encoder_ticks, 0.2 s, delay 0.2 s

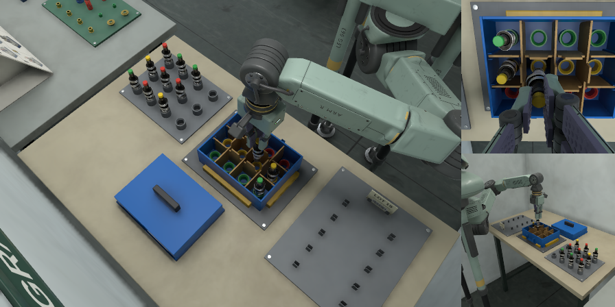R joints -43 108 68 116 64 101 -71, 596 -127 157, 0 1 -100, -13 -99 -1, 11. Torso joints 583. Base. Camera 973 79 890, -38 -29 -88, -57 82 -2
1554,3277,2820,3363,2774,3201,1244,11,583,0,0,2048

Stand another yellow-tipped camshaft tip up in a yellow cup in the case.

1547,3240,2878,3410,2828,3153,1233,0,583,0,0,2048
